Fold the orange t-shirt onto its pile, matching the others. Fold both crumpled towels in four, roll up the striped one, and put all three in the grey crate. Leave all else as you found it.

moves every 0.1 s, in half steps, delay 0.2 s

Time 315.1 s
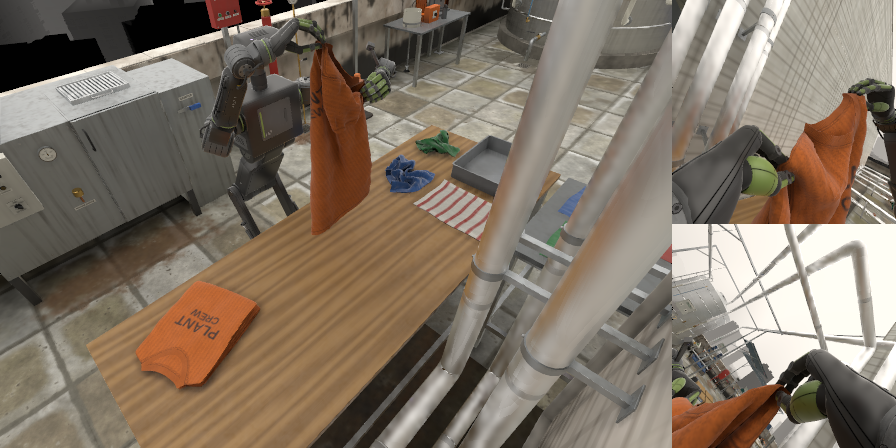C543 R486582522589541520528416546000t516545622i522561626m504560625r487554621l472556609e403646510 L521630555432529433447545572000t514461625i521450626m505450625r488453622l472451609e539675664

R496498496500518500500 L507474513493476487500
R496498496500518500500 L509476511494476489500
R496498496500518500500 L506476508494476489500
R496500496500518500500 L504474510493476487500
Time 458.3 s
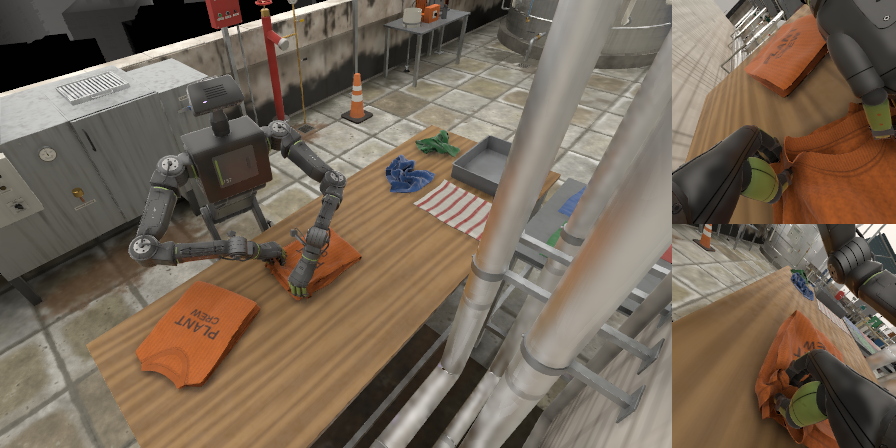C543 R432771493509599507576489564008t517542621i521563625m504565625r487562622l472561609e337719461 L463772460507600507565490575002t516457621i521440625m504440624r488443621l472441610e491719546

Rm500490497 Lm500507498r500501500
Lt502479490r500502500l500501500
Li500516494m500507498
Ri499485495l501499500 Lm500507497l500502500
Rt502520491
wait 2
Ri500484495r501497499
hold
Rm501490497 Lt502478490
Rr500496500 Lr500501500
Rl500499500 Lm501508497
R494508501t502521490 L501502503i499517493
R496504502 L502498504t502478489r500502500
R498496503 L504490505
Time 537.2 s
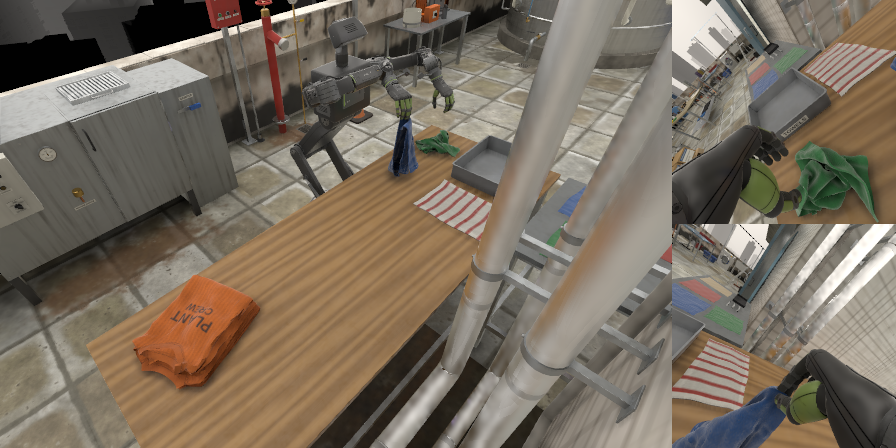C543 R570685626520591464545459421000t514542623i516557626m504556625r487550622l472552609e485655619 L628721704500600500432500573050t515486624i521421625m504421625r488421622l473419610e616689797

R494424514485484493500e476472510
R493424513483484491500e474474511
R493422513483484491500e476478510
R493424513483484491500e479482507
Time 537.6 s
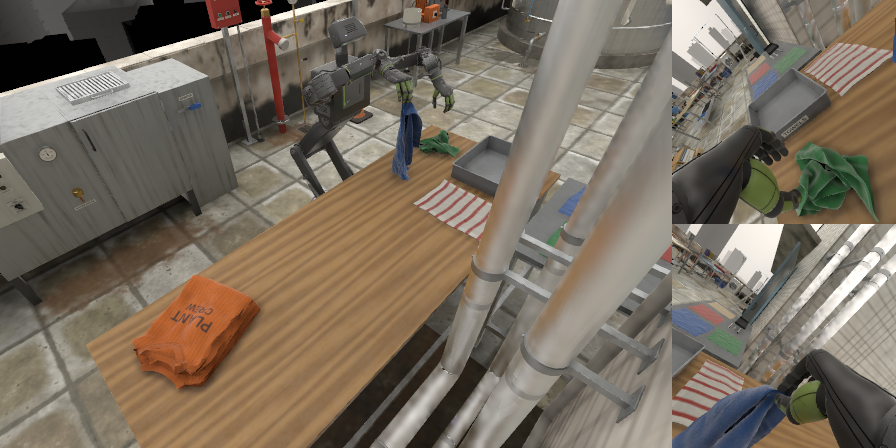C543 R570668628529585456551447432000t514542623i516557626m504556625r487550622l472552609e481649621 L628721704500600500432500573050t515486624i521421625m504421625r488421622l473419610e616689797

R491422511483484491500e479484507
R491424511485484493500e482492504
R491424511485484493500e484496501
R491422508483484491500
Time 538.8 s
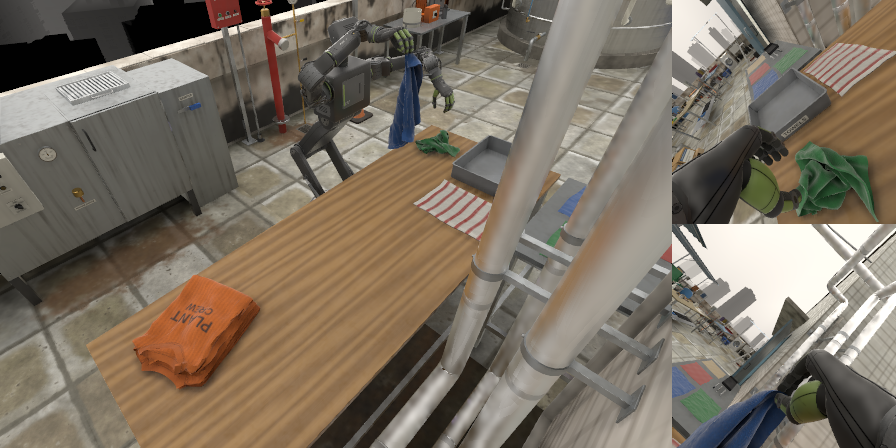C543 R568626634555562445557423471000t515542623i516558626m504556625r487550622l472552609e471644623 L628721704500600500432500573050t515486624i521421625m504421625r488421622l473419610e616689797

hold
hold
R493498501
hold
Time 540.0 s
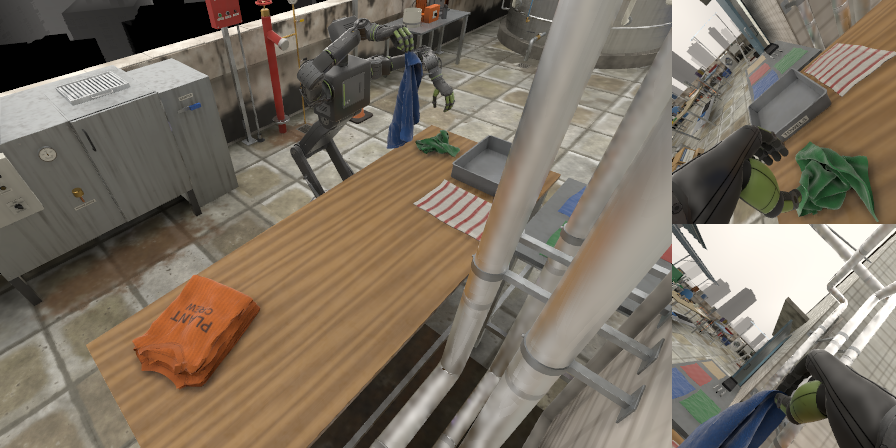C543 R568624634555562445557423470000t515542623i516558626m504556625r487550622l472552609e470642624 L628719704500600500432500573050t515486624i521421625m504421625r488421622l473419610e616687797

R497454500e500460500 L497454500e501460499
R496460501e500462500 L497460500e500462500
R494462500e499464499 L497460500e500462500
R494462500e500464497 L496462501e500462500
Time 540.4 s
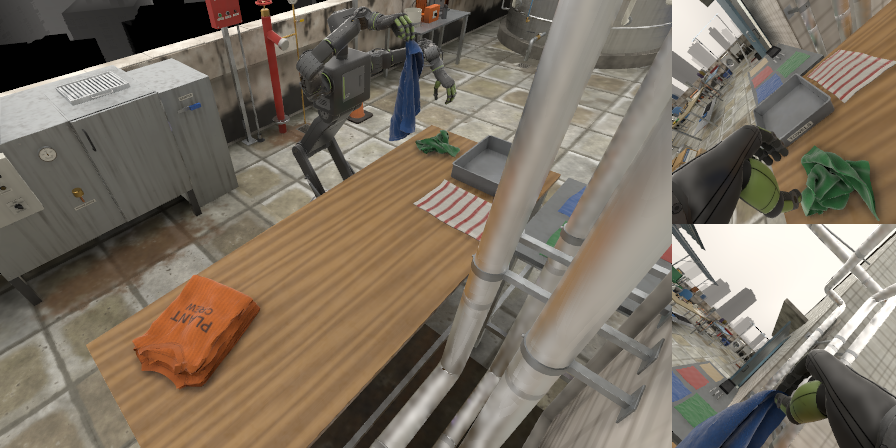C543 R568613634555562445557423471000t515542623i516558626m504556625r487550622l472552609e471630624 L628707704500600500432500573050t515486624i521421625m504421625r488421622l473419610e616676796

R497470500e499464496 L496470501e499464501
R497486500e499480496 Le499478501
L497496500
hold
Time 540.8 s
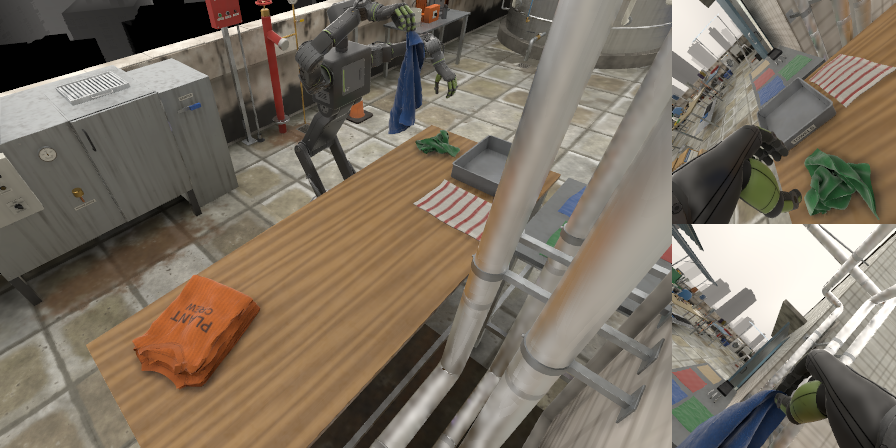C543 R568606634555562445557423470000t515542623i516558626m504556625r487550622l472552609e470623624 L628700704500600500432500573050t515486624i521421625m504421625r488421622l473419610e616668797

hold
hold
hold
E500498
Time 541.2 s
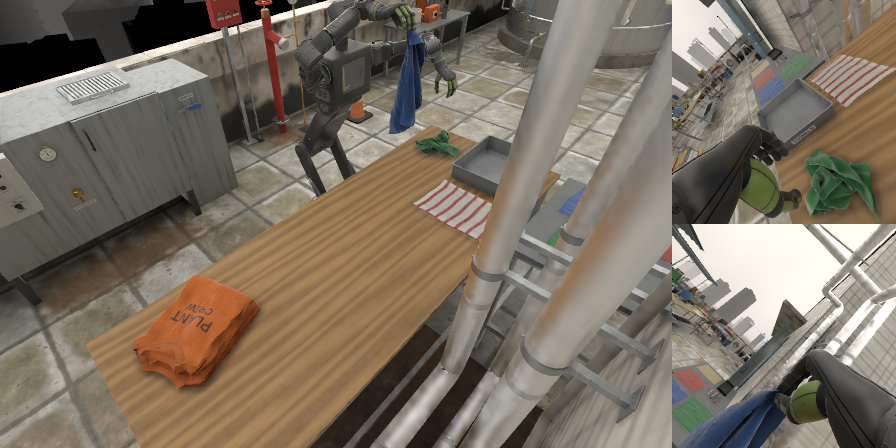C543 R568606634555562445557423470000t515542623i516558626m504556625r487550622l472552609e470624624 L628701704500600500432500573050t515486624i521421625m504421625r488421622l473419610e616669797

E500482
E500455
E500428
E500418
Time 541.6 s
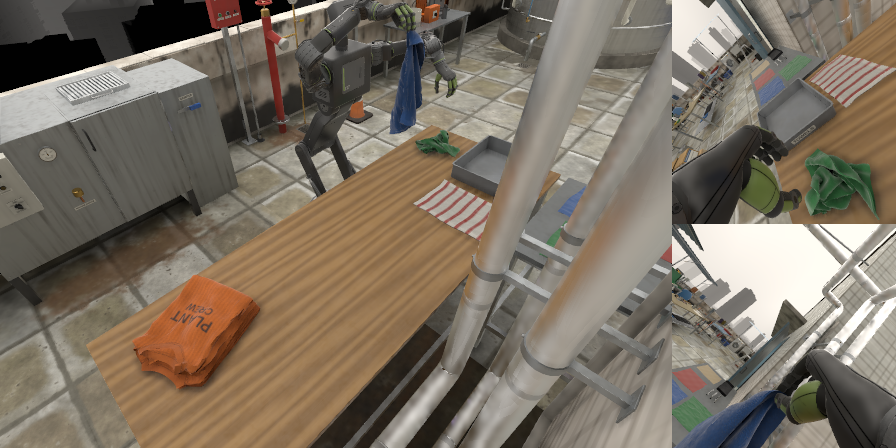C543 R568606634555562445557423470000t515542623i516558626m504556625r487550622l472552609e470624624 L628701704500600500432500573050t515486624i521421625m504421625r488421622l473419610e616669797

E500430
hold
hold
hold
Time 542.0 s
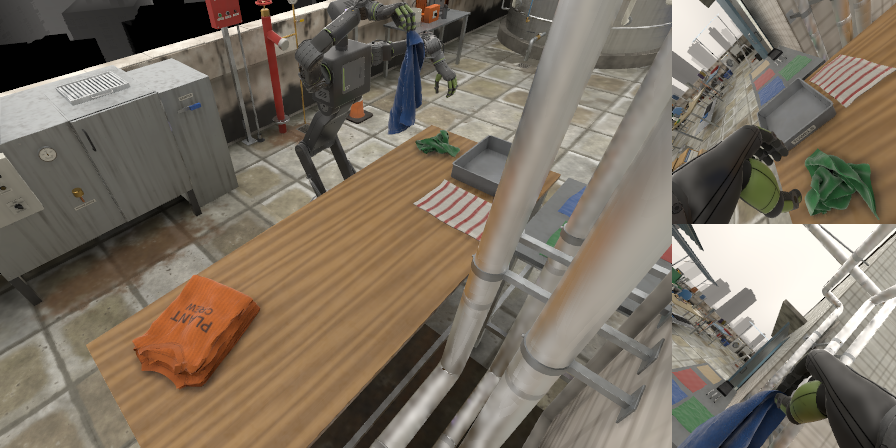C543 R568606634555562445557423470000t515542623i516558626m504556625r487550622l472552609e470624624 L628701704500600500432500573050t515486624i521421625m504421625r488421622l473419610e616669797

hold
hold
hold
hold
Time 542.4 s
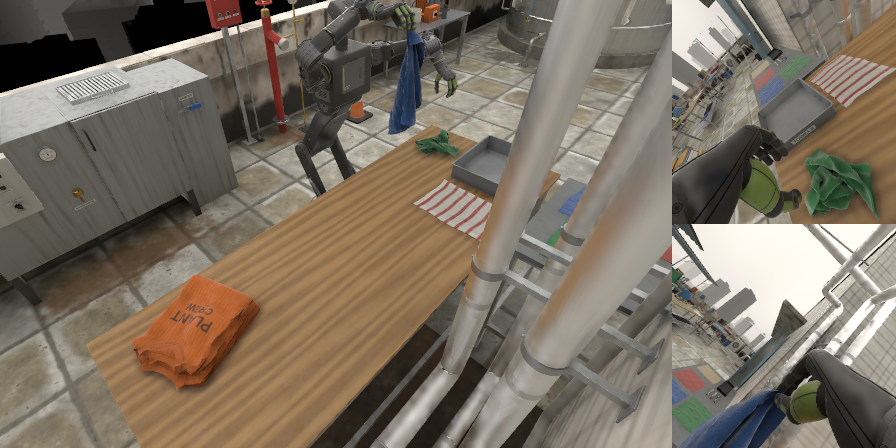C543 R568606634555562445557423470000t515542623i516558626m504556625r487550622l472552609e470624624 L628701704500600500432500573050t515486624i521421625m504421625r488421622l473419610e616669797

hold
hold
hold
hold
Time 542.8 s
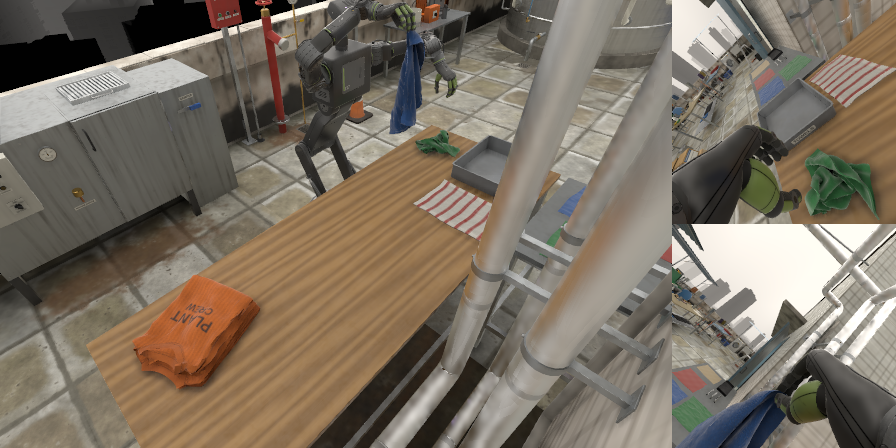C543 R568606634555562445557423470000t515542623i516558626m504556625r487550622l472552609e470624624 L628701704500600500432500573050t515486624i521421625m504421625r488421622l473419610e616669797

B500497500
B500490500
B501482500
B501474499
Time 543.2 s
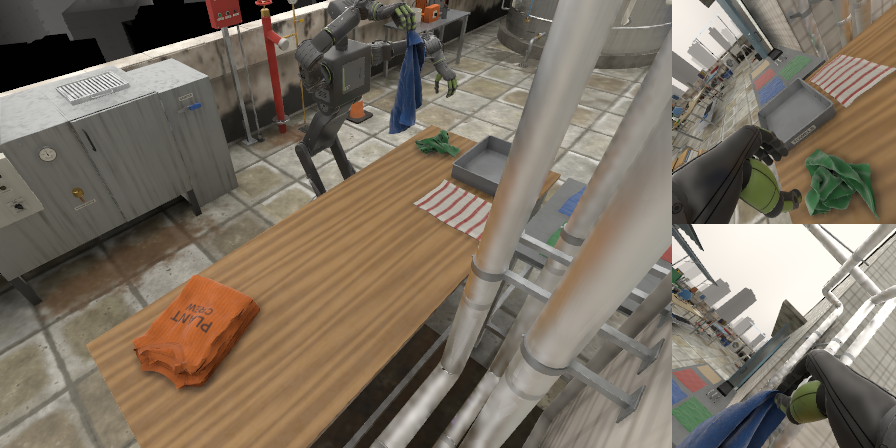C543 R568606634555562445557423471000t515542623i516558626m504556625r487550622l472552609e469624623 L628701704500600500432500573050t515486624i521421625m504421625r488421622l473419610e615668796

B502466499
B502459499
B502454500
B502449499
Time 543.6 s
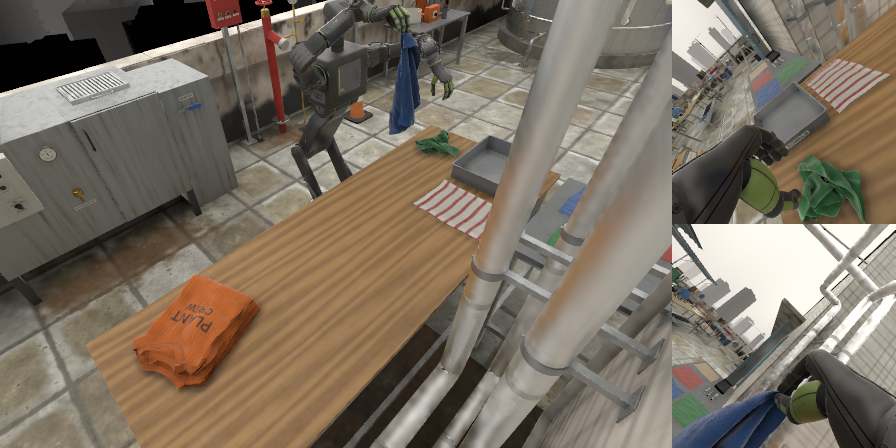C543 R559606624555562445557423470000t515542623i516558626m504556625r487550622l472552609e459624612 L619701694500600500432500573050t515486624i521421625m504421625r488421622l473419610e606668784

B502444499
B503440499
B503437499
B503434499
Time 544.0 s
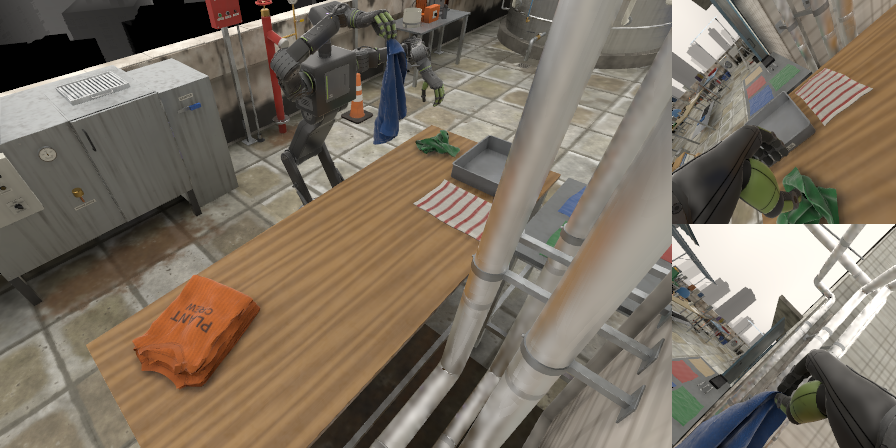C543 R543606607555562445557423470000t515542623i516558626m504556625r487550622l472552609e443624594 L603701676500600500432500573050t515486624i521421625m504421625r488421622l473419610e590668766

B502434499
B503434499
B503436499
B503438499
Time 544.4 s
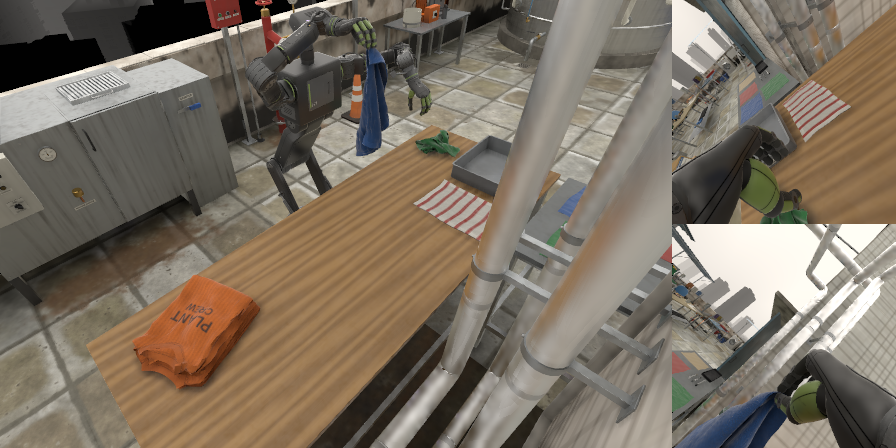C543 R525606587555563445557423470000t515542623i516558626m504556625r487550622l472552609e428624578 L586701657500600500432500574050t515486624i521421625m504421625r488421622l473419610e575668750

B502441499
B502445499
B502450499
B502456499
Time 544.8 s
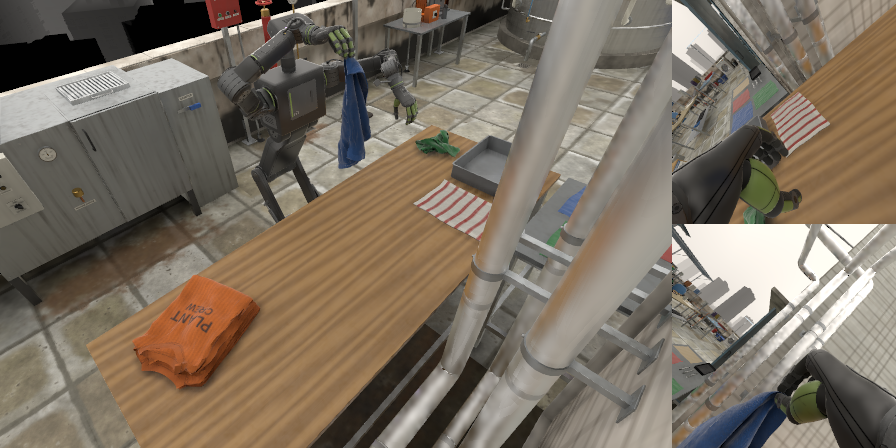C543 R504606565555562444557423470000t515542623i516558626m504556625r487550622l472552609e405624554 L565701634500600500433500574050t515486624i521421625m504421625r488421622l473419610e553669725

B502462499
B501470499
B501477500
B501485500
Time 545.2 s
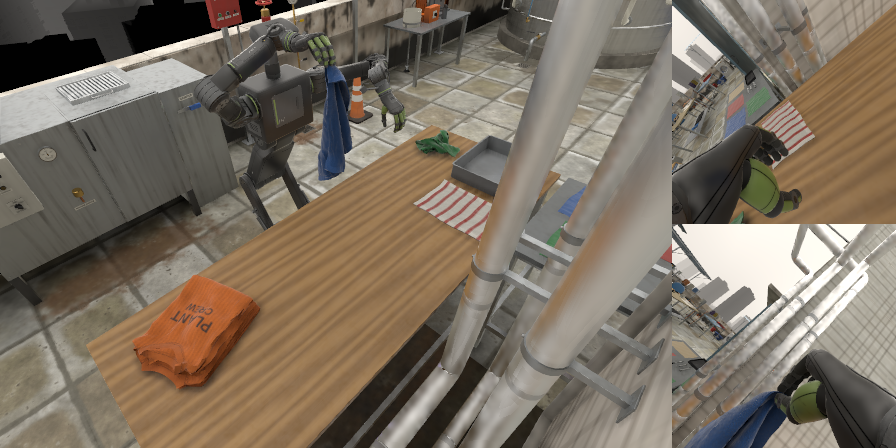C543 R491606550555562444556423470000t515542623i516558626m504556625r487550622l472552609e393624541 L552700619500600500433500574050t515486624i521421625m504421625r488421622l473419610e541668712

B500493500
hold
hold
hold
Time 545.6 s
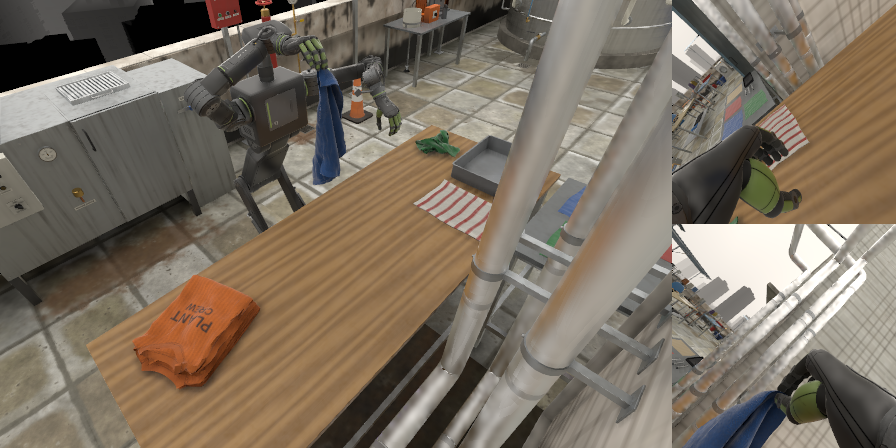C543 R487606546555563444557423470000t515542623i516558626m504556625r487550622l472552609e391623538 L548700615500600500433500574050t515486624i521421625m504421625r488421622l473419610e538669709

hold
hold
hold
hold
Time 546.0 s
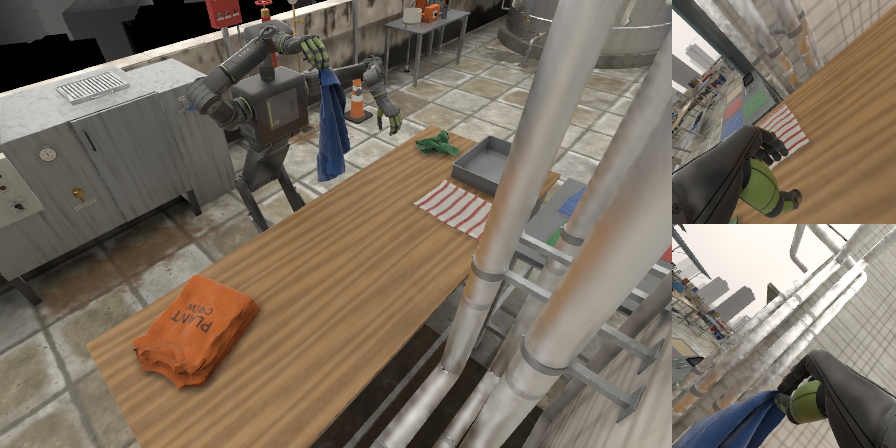C543 R488606548555562444557423470000t515542623i516558626m504556625r487550622l472552609e391624538 L549701616500600500433500574050t515486624i521421625m504421625r488421622l473419610e539669709

hold
hold
hold
L491496494494500503500
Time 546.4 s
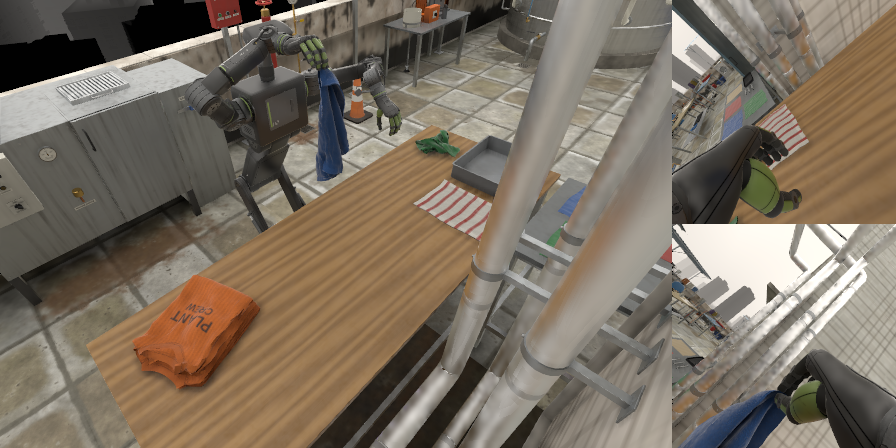C543 R488606547555562444557423470000t515542623i516558626m504556625r487550622l472552609e391624538 L549701616500600500433500574050t515486624i521421625m504421625r488421622l473419610e539668709

L484494487489498509500
L480494480482496513500
L476492476477496517500
L472492475473496518500
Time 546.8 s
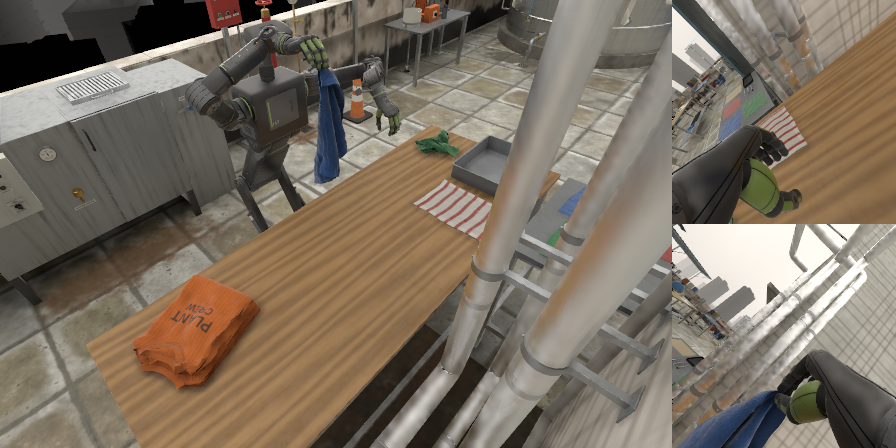C543 R488606547555562444557423470000t515542623i516558626m504556625r487550622l472552609e391624538 L547700614496600494432502573050t515486624i521421625m504421625r488421622l473419610e538669710

L473492473473496518500
L473494473475496517500
L473494473475496517500
L472494475473496518500
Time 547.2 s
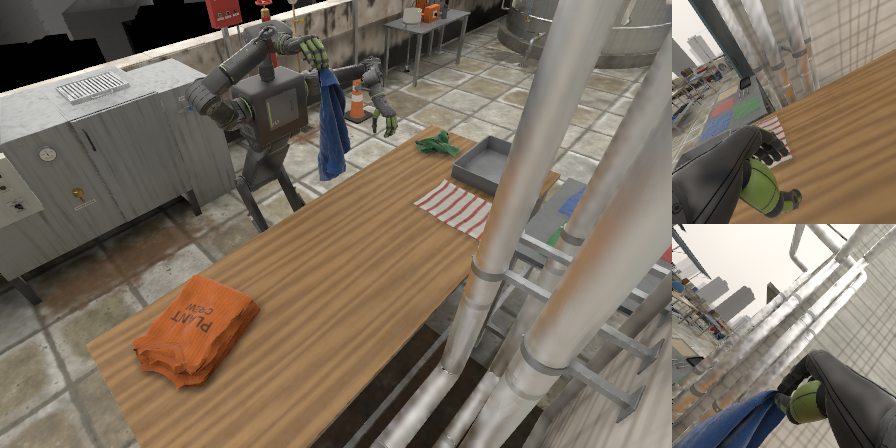C543 R488606547555562444557423470000t515542623i516558626m504556625r487550622l472552609e391624538 L542699608485596477430506571050t515486624i521421625m504421625r488421622l473419610e537670712

L472492475473496518500
L472494475475496520500
L473494473475496520500
L474496472475496517500
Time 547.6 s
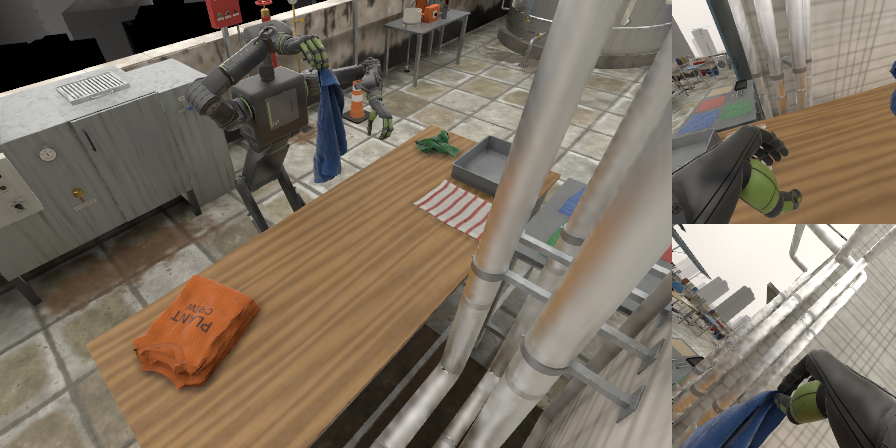C543 R488606547555562444557423470000t515542623i516558626m504556625r487550622l472552609e391624538 L536697601472585456426510567050t515486624i521421625m504421625r488421622l473419610e536673714

L472496472475496517500
L472496472473496518500
L473494473473496518500
L470494473475496517500
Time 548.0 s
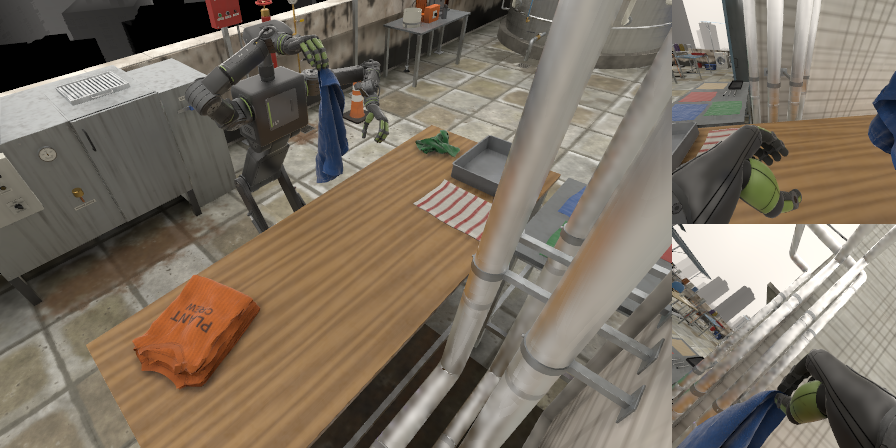C543 R488606547555562444557423470000t515542623i516558626m504556625r487550622l472552609e391624538 L530697594462571440423512562050t515486624i521421625m504421625r488421622l473419610e536676714

L470496473475496517500
L472496472473496518500e504528482
L472496472473496518500e504534479
L470496470475496520500
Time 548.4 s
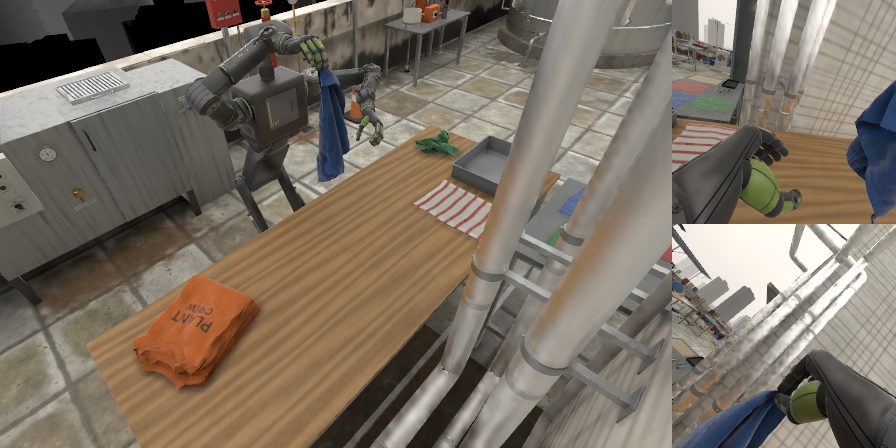C543 R488606547555562444557423470000t515542623i516558626m504556625r487550622l472552609e391624538 L524695587456552427419513558050t515486624i521421625m504421625r488421622l473419610e537681711

L473496473475496520500
L479496479479496516500
L483496486484496510500
L490496493
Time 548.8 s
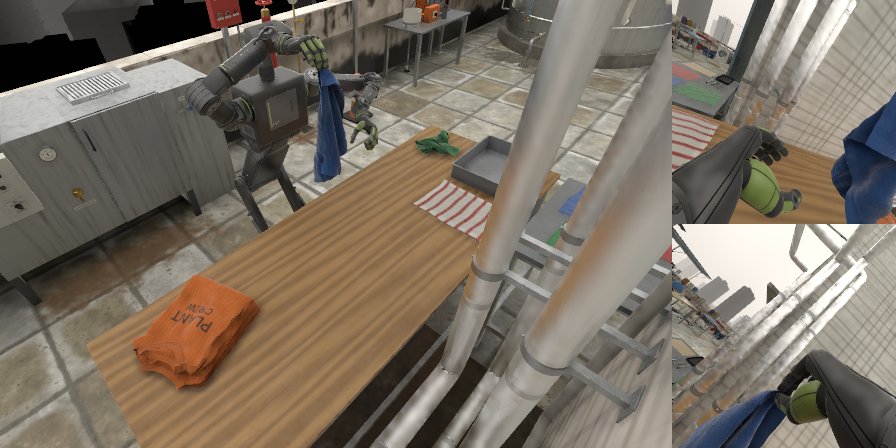C543 R488606547555562444557423470000t515542623i516558626m504556625r487550622l472552609e391624538 L518694581452531418416512553050t515486624i521421625m504421625r488421622l473419610e537692706

hold
hold
hold
hold
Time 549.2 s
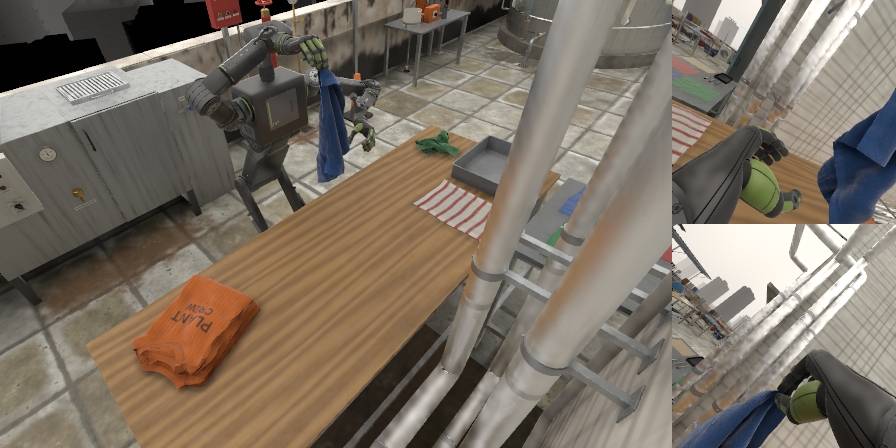C543 R488606547555562444557423470000t515542623i516558626m504556625r487550622l472552609e391624538 L517694579452525416415512552050t515486624i521421625m504421625r488421622l473419610e537695705

hold
L497498500
hold
hold
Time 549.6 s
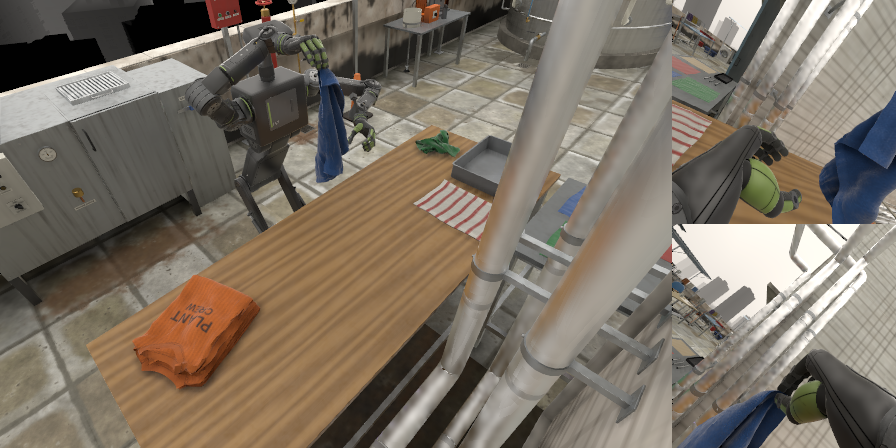C543 R488606547555562444557423470000t515542623i516558626m504556625r487550622l472552609e391624538 L517694579452525416415512552050t515486624i521421625m504421625r488421622l473419610e537695705

hold
hold
hold
hold
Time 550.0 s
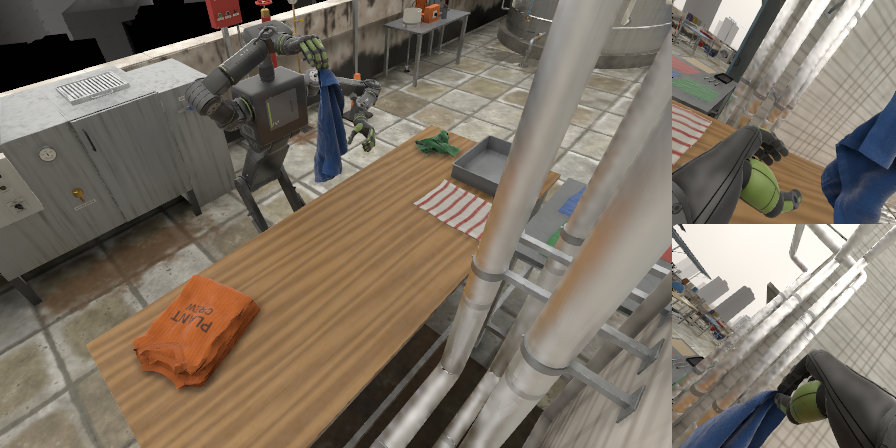C543 R488606547555562444557423470000t515542623i516558626m504556625r487550622l472552609e391624538 L517694579452525416415512552050t515486624i521421625m504421625r488421622l473419610e537695705

hold
hold
hold
hold
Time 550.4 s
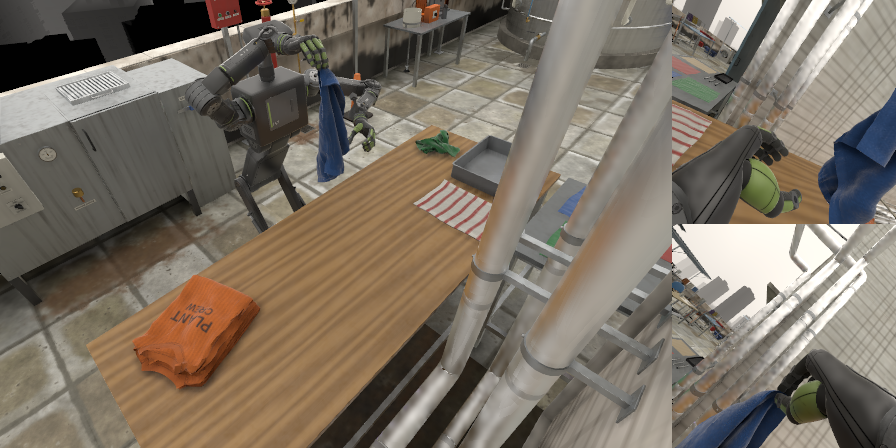C543 R488606547555562444557423470000t515542623i516558626m504556625r487550622l472552609e391624538 L517694579452525416415512552050t515486624i521421625m504421625r488421622l473419610e537695705

hold
hold
hold
hold
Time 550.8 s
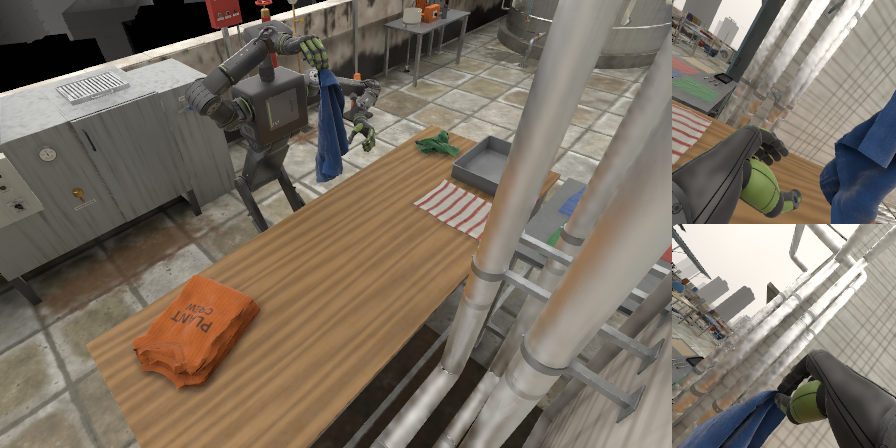C543 R488606547555562444557423470000t515542623i516558626m504556625r487550622l472552609e391624538 L517694579452525416415512552050t515486624i521421625m504421625r488421622l473419610e537695705

hold
hold
hold
hold
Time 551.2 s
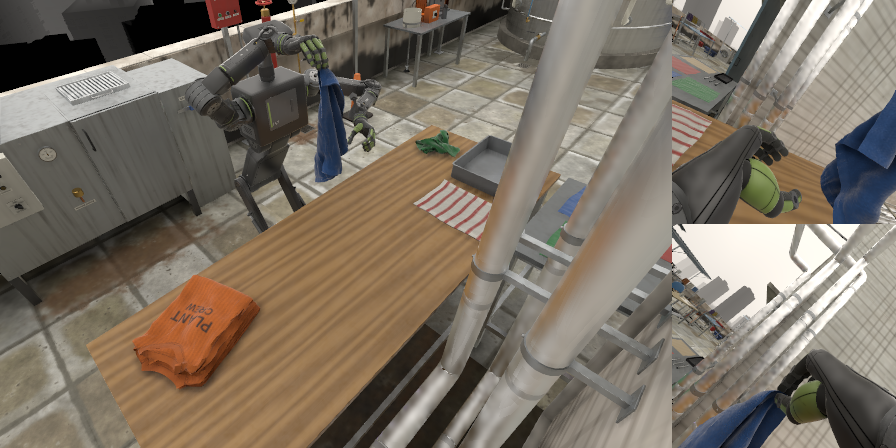C543 R488606547555562444557423470000t515542623i516558626m504556625r487550622l472552609e391624538 L517694579452525416415512552050t515486624i521421625m504421625r488421622l473419610e537695705

hold
hold
hold
hold
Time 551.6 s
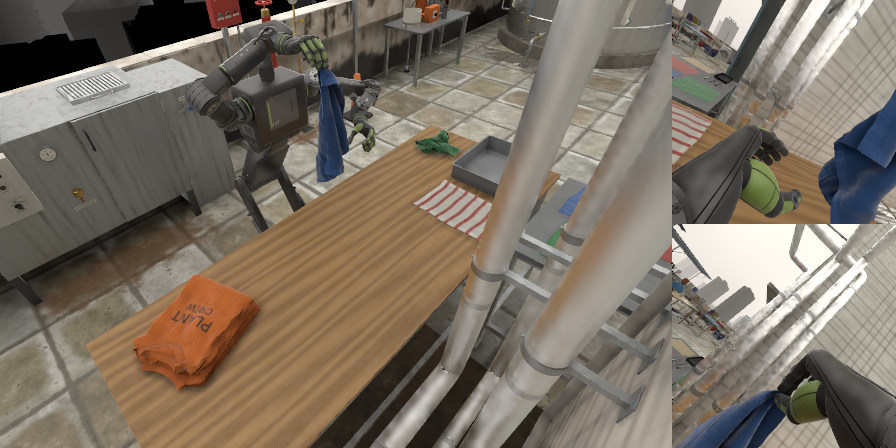C543 R488606547555562444557423470000t515542623i516558626m504556625r487550622l472552609e391624538 L517694579452525416415512552050t515486624i521421625m504421625r488421622l473419610e537695705

hold
hold
hold
hold
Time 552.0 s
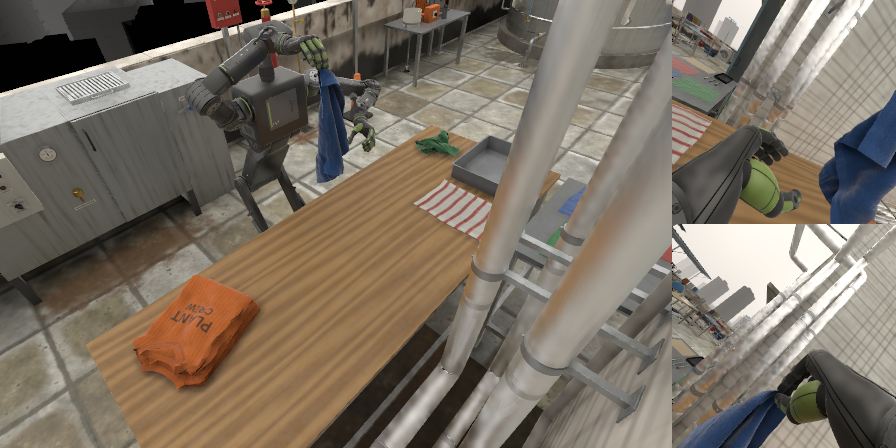C543 R488606547555562444557423470000t515542623i516558626m504556625r487550622l472552609e391624538 L517694579452525416415512552050t515486624i521421625m504421625r488421622l473419610e537695705

hold
hold
hold
L494488494499506501500t500499500
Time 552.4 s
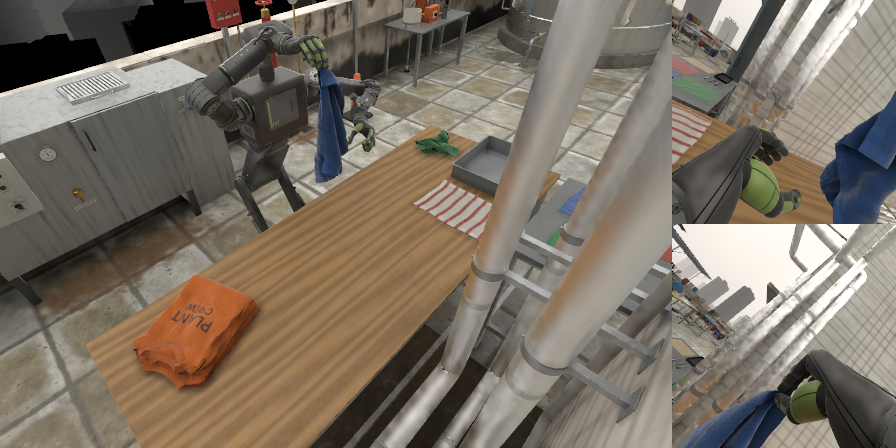C543 R488606547555562444557423470000t515542623i516558626m504556625r487550622l472552609e391624538 L517694579452525416415512552050t515486624i521421625m504421625r488421622l473419610e537695705

L491476486499514504500t500498500r500501500l500501499
L486462477497522506500t501494500i500502500m500501500
L483452472497528506500t500499500i501500500m500500501r500502500l500501500
L481448468496532507500t500494499i500503500m500502500
